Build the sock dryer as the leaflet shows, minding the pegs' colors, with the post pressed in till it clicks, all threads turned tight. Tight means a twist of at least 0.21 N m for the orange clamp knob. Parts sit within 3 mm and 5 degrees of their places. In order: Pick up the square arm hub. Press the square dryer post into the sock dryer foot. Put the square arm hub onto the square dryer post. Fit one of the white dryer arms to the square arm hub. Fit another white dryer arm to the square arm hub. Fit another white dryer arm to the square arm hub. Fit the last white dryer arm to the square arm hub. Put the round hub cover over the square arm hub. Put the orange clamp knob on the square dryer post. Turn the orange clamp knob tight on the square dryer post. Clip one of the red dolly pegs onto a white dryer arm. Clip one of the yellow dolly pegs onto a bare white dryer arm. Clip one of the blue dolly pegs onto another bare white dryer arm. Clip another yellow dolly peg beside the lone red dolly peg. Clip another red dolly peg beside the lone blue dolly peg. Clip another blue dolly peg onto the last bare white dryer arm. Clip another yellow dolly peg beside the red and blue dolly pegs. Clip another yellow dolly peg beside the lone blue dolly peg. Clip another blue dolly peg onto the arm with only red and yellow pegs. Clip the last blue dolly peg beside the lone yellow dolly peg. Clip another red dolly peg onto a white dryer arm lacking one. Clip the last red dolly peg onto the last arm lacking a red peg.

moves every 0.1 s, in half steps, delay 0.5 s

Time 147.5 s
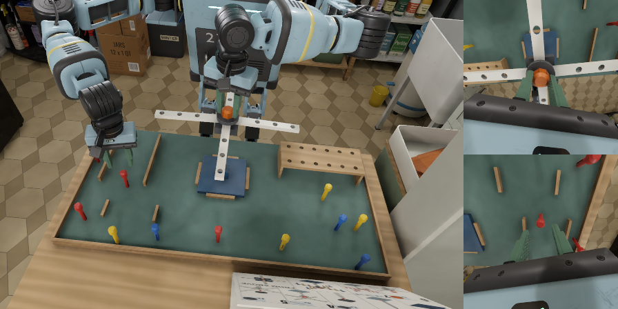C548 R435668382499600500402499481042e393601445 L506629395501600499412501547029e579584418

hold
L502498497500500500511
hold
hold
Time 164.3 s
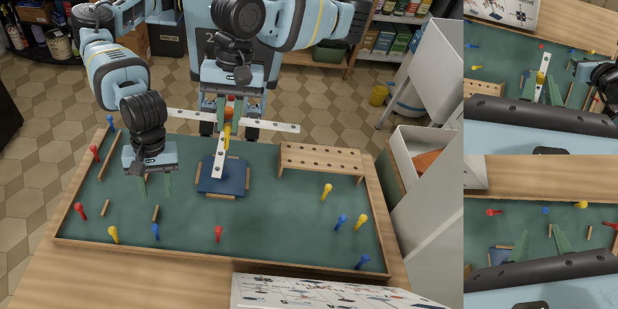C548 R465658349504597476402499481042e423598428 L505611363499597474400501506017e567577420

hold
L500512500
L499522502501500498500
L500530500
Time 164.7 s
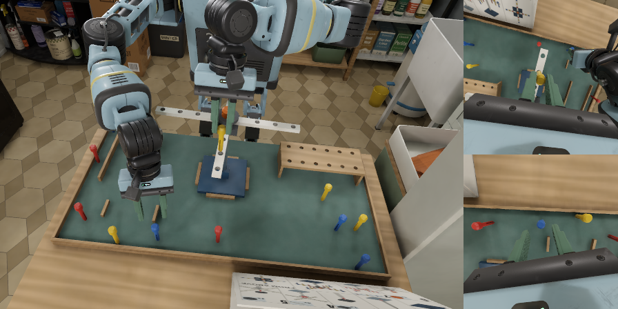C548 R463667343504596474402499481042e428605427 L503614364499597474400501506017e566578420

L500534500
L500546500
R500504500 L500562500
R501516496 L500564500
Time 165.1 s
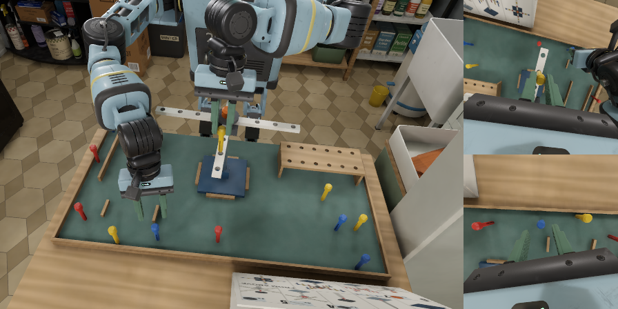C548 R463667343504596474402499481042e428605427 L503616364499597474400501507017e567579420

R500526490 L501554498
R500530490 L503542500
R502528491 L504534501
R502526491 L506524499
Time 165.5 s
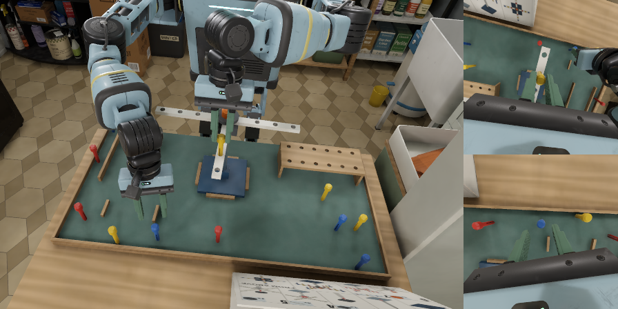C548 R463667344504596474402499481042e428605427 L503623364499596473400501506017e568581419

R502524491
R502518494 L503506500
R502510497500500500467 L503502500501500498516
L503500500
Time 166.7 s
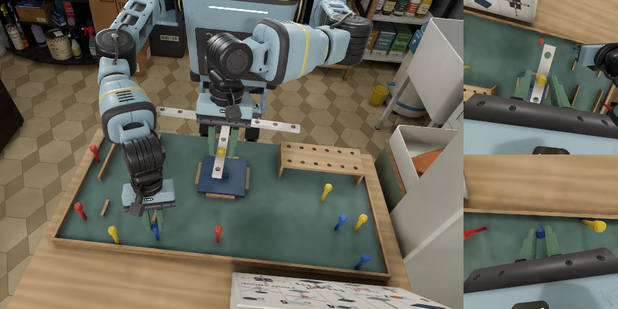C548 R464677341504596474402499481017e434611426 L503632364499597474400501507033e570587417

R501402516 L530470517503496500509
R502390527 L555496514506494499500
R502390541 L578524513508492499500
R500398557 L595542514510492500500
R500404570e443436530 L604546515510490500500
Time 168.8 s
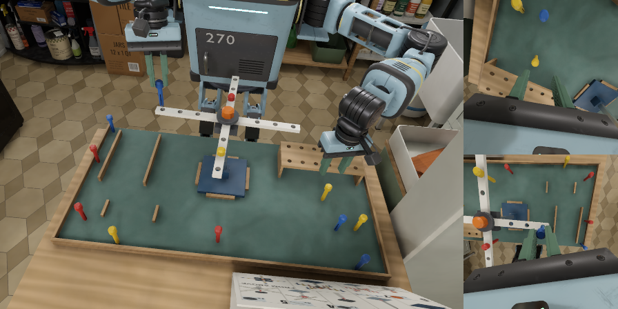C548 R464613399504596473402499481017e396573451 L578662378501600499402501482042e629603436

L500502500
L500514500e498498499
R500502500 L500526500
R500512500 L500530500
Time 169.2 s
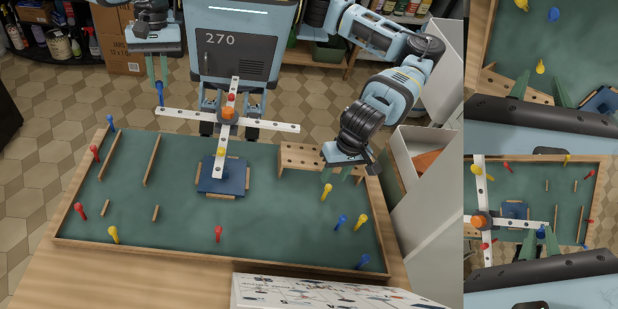C548 R464614399504596474402499481017e395574451 L580668379500600500402500481042e630606437

R500522500 L500532500
R498532499 L500530500
R498538499 L500526500
R500550500 L500518500
R500562500 L500510500500500500467
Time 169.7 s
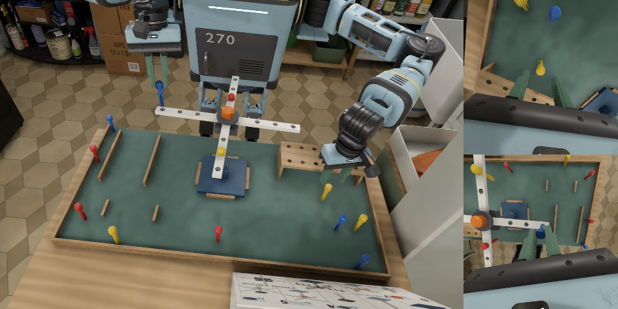C548 R464614399504596474402499481017e395574451 L580671379500600500402500481042e630606437

R500558497503500500500
R500544497
R499536494
R499530494
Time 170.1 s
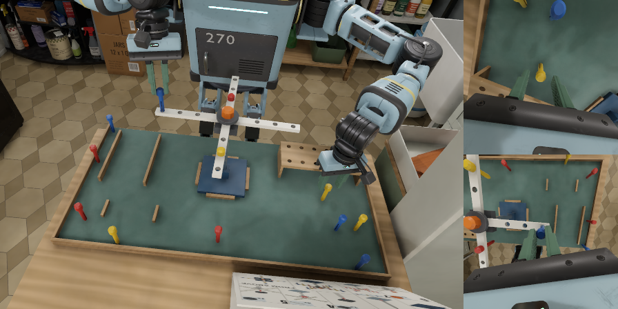C548 R464620399504596473402499481017e394576450 L580677379500600500402500481042e630609436

R499522494 L500500497
hold
R500504497
R500498497500500500516 L500496500
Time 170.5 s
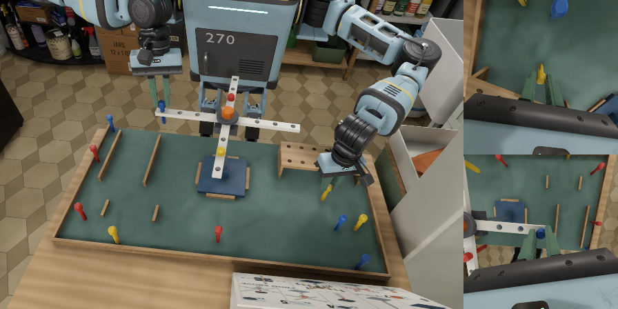C548 R464629399504596474402499481017e394581449 L580679379500600500402500481018e630609436

R500496497 L500476500
L498452499
L493422502
L486400509
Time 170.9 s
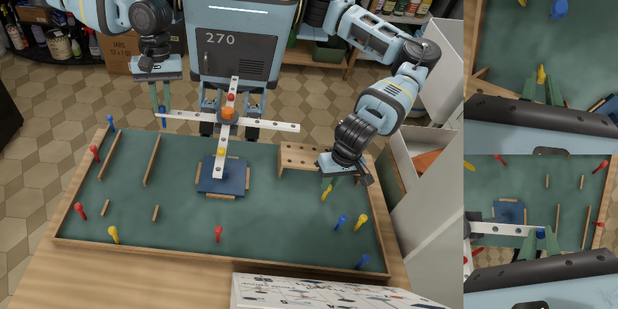C548 R464632398505596474402500481017e393582449 L580679379500600500402500481018e630609436

L475388516e497450498
L468390523501500498500
L457394528
R500496500 L449394532
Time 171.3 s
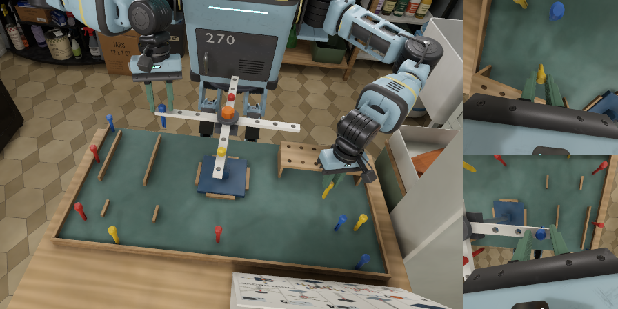C548 R464632398505596474402500481033e394582449 L580673378500600500402500481018e630607437

R500478507e504482505 L445398536
R496456512 L442400537
R484446515504500501500 L441402538
R467460518509500502509 L440408540
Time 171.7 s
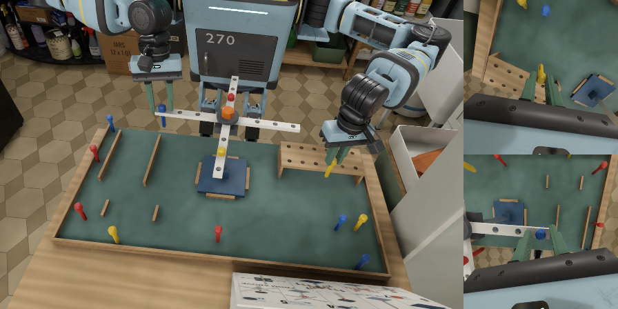C548 R464632398505596474402500481033e393582449 L575650382501600500402500481018e630598436

R447494510513500502500 L433410542e458428496
R428536503519500504500 L425418546e452424497
R413566499524500505500 L416432552e442438494
R405578496526500505500e470540520 L411446555e439450491
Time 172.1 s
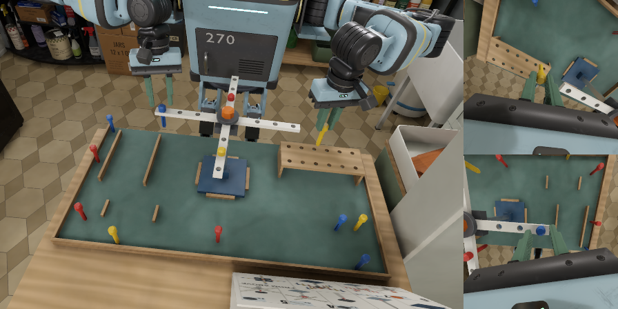C548 R464626399505596474402500481033e393579450 L563627389501600499402501481018e624587434

R402582497526500505500e473540520 L416472555
R404578495525500506500e482532514 L424490551
R404588498527500508500 L442510537
R407582497524500505500 L459510524
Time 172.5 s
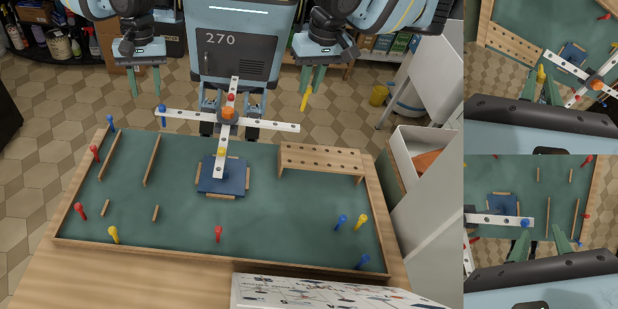C548 R453625402503599484402499481042e389581454 L549608399501600500402501480018e615574432

R411586498524500505500 L458520526
R422580501521500506500 L446526535
R445566504515500504500 L432538544
R470550507508500503500 L430548547
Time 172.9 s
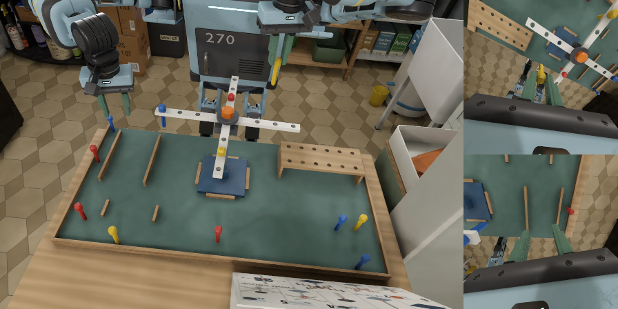C548 R432643401499600504402500481042e383589458 L530601411501600500402501480018e602565430

R489526504 L449548534
L475540516
L492524507
R501500498 L499508502
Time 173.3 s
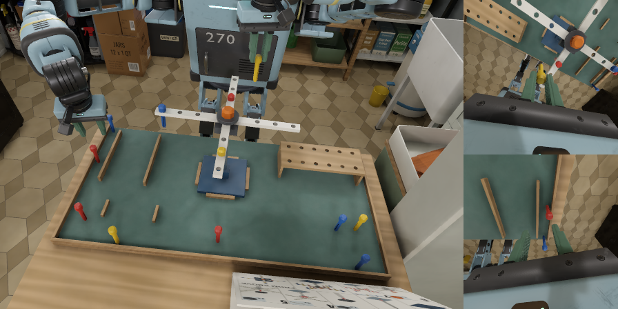C548 R412661401495597522402499481042e382597458 L520604417501600500402500480018e595564428

hold
hold
L499510502
L500522503e501502498
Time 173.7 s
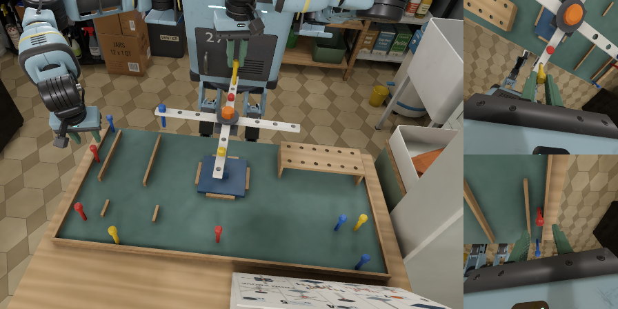C548 R408667402494597525402499481042e382600458 L509614424501600499402501481018e586566425

L500532503
L500536500
L498548499
R500502500 L498556499
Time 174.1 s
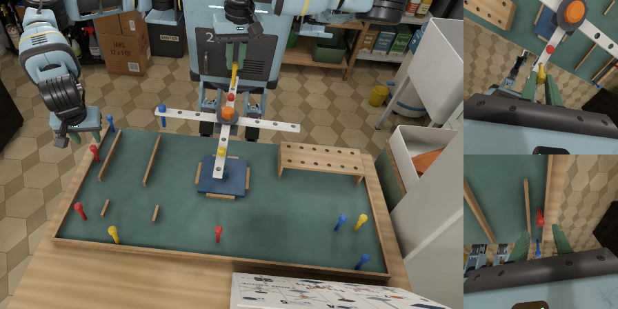C548 R408667402494597525402499481042e382600458 L508615425500600500402500480018e585567425

R498514503 L498552499
R498526506 L498540499
R497532508 L496532499
R497530508 L493526500
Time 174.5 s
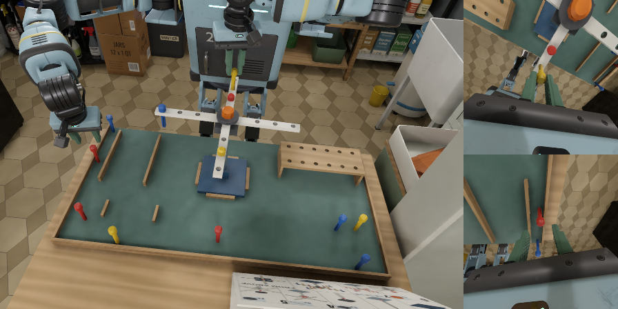C548 R408667402494597525402499481042e382600458 L508621425500600500402500481018e585569424

R497528508 L494518498
R498526506
R498520503 L497506498
R497510500500500500467 L497500498500500500516
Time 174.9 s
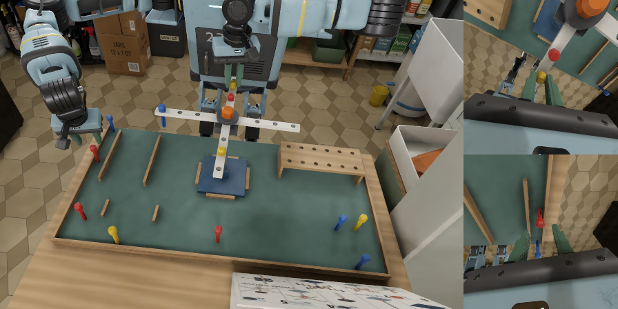C548 R408670403494597525402499481042e382601458 L508631425500600500402500481018e585573422

hold
hold
L502500501
R503496500 L502496501
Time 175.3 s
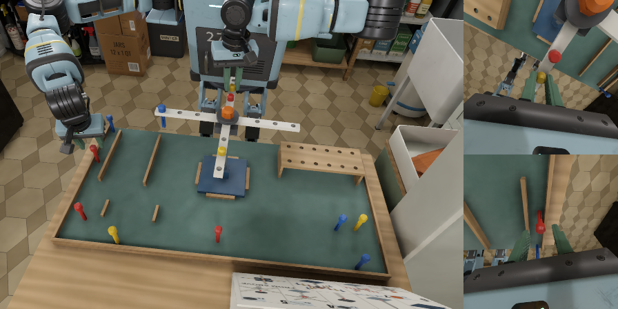C548 R408676405494597525402499481042e381604459 L508633425501600499402500480018e584574421

R503478500500502500500e497484500 L500478500e503484510
R507452500500504500500 L502456497
R523424500500512500500 L516450489
R542402497500522500500 L532456477497504500509
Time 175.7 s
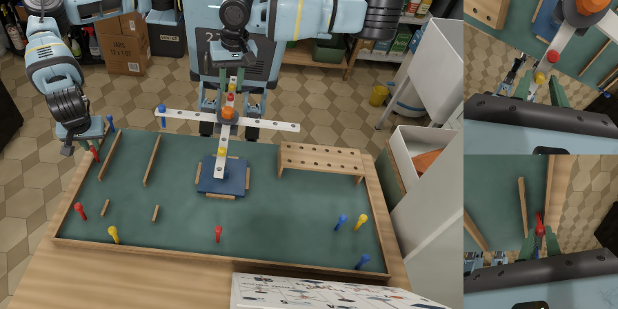C548 R407678405494597525402499481017e381604459 L507633425501600499402500480034e584574421

R556396495501528498500 L561480456496506499500
R561394496501532498500 L581498439491508498500
R561394496500532500500e519454484 L593506430491510498500e581516519
R561392496500532500500e525448484 L597506428491510498500e586514522
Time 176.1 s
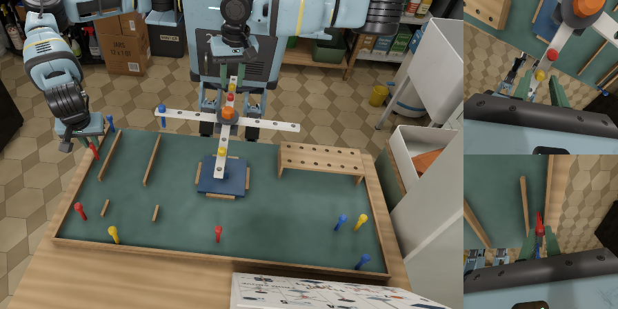C548 R408673405494597525402499482017e380601459 L508628425500600499402500480034e585572422

R562394497503534500500 L599506429491508498500
R568396493501536498500 L600508427490508497500
R576406492500540500500 L598508426490510497500
R586414492500546500500 L595508427490510500500
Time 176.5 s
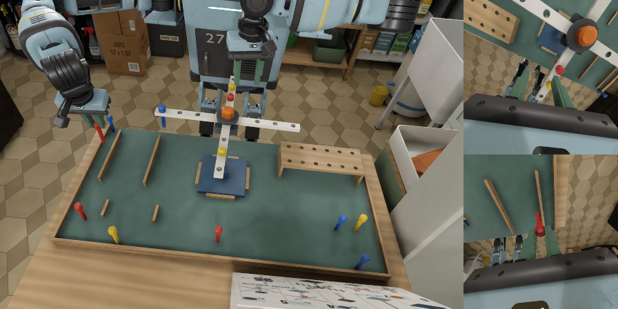C548 R419651404500597525400499502017e382594458 L519623416501600495401500484043e596572425

R599426492500554500500 L595514427490508500500e553522530
R610444490500560500500 L594522425491508498500
R617468488500564500500 L589530425491510498500
R620490487501566498500e554468475 L585546427490508500500
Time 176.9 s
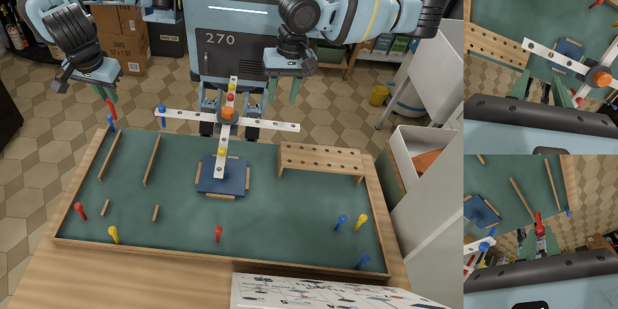C548 R433627403507597524404500528017e388583454 L541624400501599489400500491043e614577430

R617510488501564498500 L577556428490508500500
R607522488498560499500 L567570431493506500500
R582524491498546499500 L553582437493506500500e506530499
R552520494498530499500 L538596443
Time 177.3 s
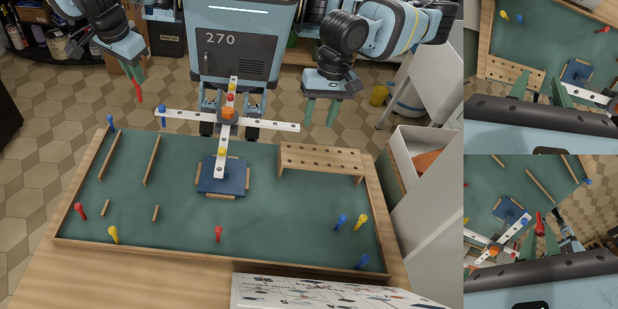C548 R454611401515597519422500563017e398573448 L562627384501598482400500498043e626582436

R525512496500516500500 L522600454497502500500
L508600463
L499578474
L496554485
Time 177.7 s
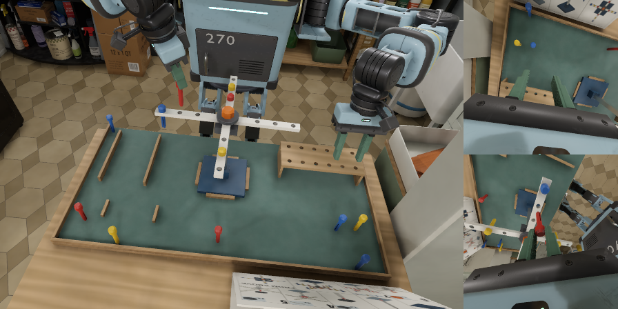C548 R480612398523597510459500591017e410568443 L580639368500597477400501504043e631591439

L498526493
hold
L497500500
hold
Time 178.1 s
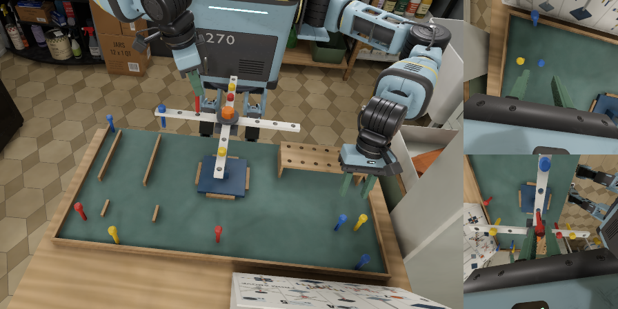C548 R487614397524597506473500596017e414567441 L586661358499597475400501507043e629599436

hold
hold
R501512498503500500500
R501522498506500499500
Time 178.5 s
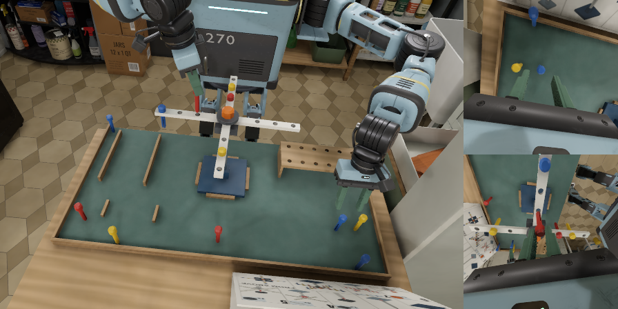C548 R487614397524597506473501596017e413567441 L586668356499597474400501507043e627603434

R501532498
R500538500 L501502498
R500550500 L501512496
R500570500502500501500 L499528492
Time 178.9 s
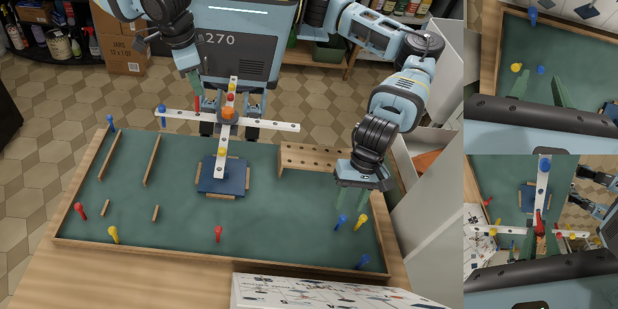C548 R487615397524597506473500596017e413567441 L586668356499597474400501507043e627603434

R500570497 L498534489
R500560500 L500530487
R500542500 L499526492
L499524494
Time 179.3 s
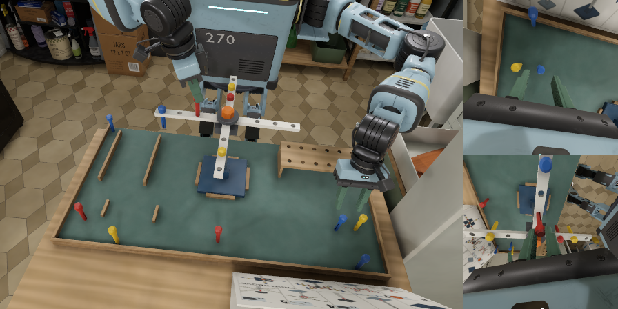C548 R487620397525597508473499596017e413569440 L586668356499597474400501506043e627603434

R500510500 L499516494497500500500
R500504500500500500516 L501508496497500500467
L501502498500500500500
R500504500
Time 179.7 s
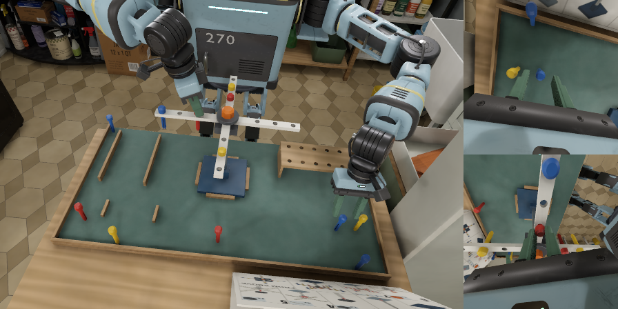C548 R487631397524597509473498596017e412574438 L585675354499597474400501507043e626606433

hold
R500498500 L500500500
hold
R498496499 L500498500
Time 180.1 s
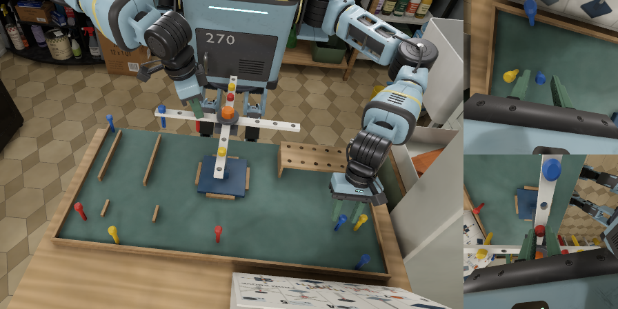C548 R487632397524597509473498596026e412575438 L585678353499596473400501507033e625607432

R494478498 L500478500
R488460493 L498452503
R475460484501508498500 L488424513
R463476472501518496509 L475406524e508452509
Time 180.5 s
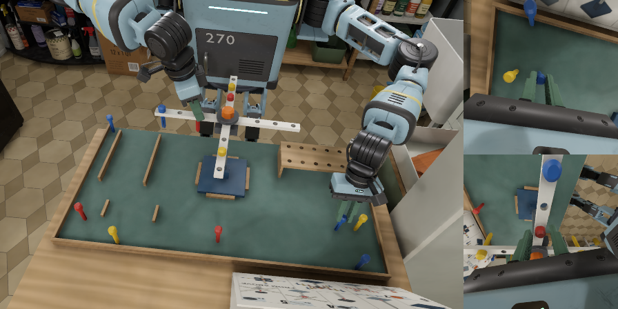C548 R487632397524597509473498596033e412575438 L585678353499596474400501507017e625607432

R446508455500530493500 L460400537
R436536439500540493500 L451402548501502498500
R426554429500546490500 L446410555
R422554424498550489500 L445408554
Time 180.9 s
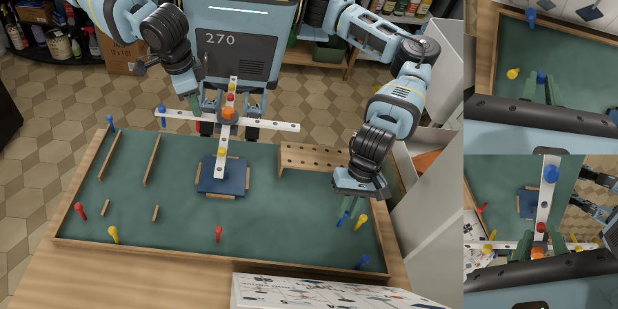C548 R485626396525597509473498596033e412573439 L585671354499596474400501507017e626605433

R419554421496552489500 L444408555
R421554423496552489500e476528509 L444408555
R419558421494550491500 L444408555502502501500e483452500
R422558421493550490500 L442412557e478450499
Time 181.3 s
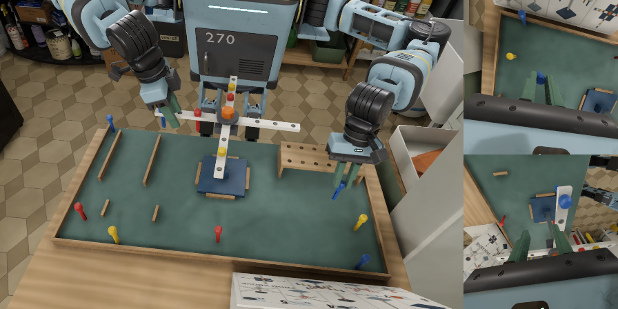C548 R473629385531595502498498600042e406576441 L576649362499596473400501507017e627595435

R426562419492550491500 L440414557e474450498
R430568420493548492500 L441426555e471454496
R443572422492542494500 L450450547e475464496
R460576430492534497500 L462482537
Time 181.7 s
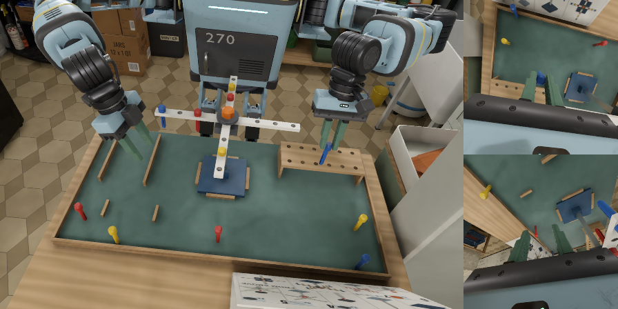C548 R455641368537592487536499593042e399584443 L564629374499596473400501507017e626586435

R486564449494520498500 L479510522
R506548469 L491528508
R509524484498502499500 L499524502
hold
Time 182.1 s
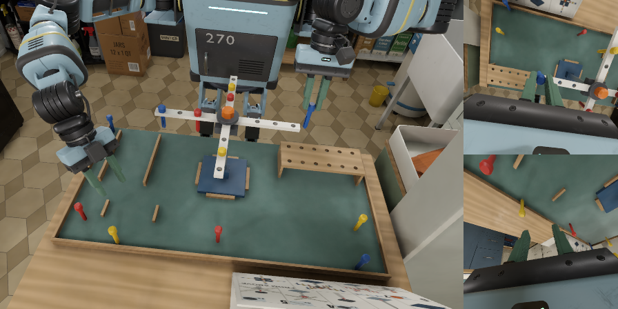C548 R439655351535588469566500575042e398592442 L551611387498596473400501508017e620576435

hold
L499500502
L500502500
L500512500
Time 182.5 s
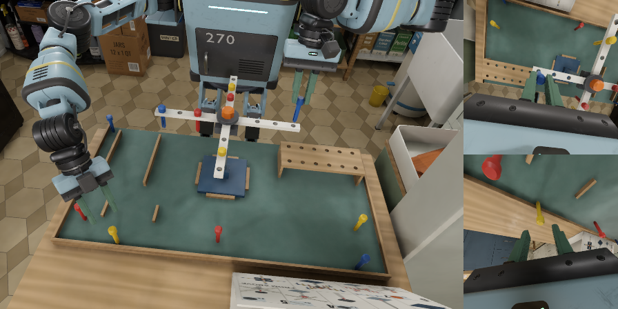C548 R436668342532587462575501566042e404602437 L547614391499596474400501508017e618574434

L500524500
L500532500
L501538498
L500548500
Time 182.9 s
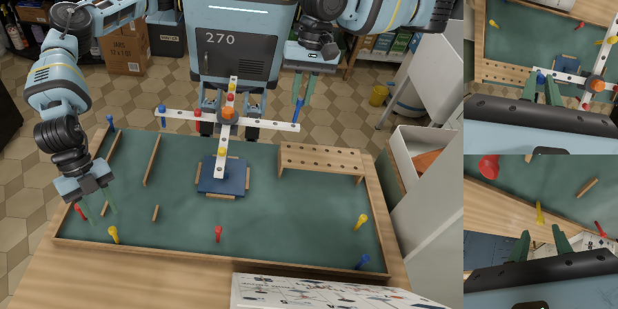C548 R436668342532587462576501566042e405602436 L547614391498596474400500508017e618575434

R501504498 L499562502
R505514494 L499556502
R510522490 L500544503
R511526488 L499534504e503506500
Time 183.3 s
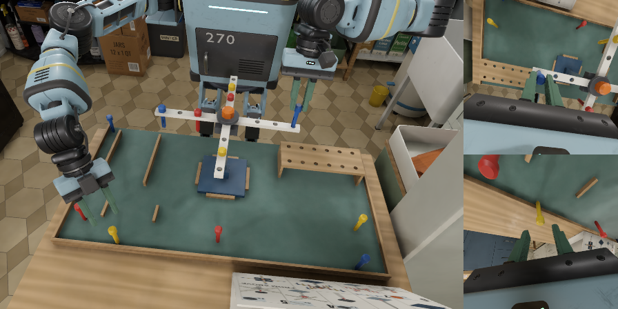C548 R436668342532587462575501566042e405602436 L547619391499596473400501508017e619577433

R511526488 L500530507e504506501
R508524489 L499520504
R507520490
R506518495 L499506502
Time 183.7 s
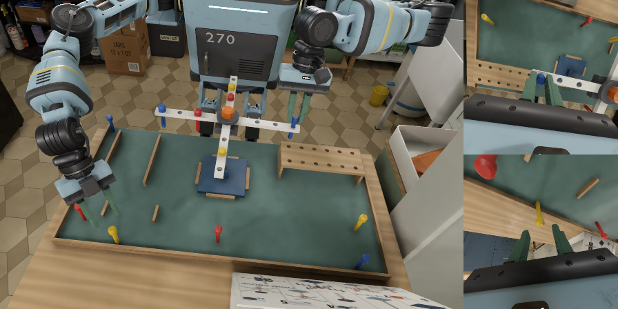C548 R437670341532587462575501566042e406603436 L547629391499596473400501508017e620581432

R502508494500500500467 L499498502503502500516
L499498502
hold
hold
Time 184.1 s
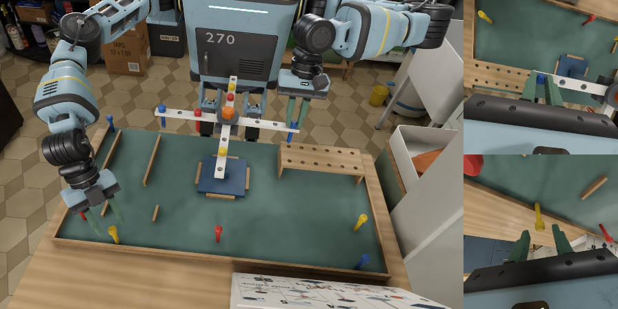C548 R439675339532587462575501566042e410607433 L547632391498596473400500508017e621583432

hold
hold
R502496501 L499496502
R508480513500496500500 L501478506
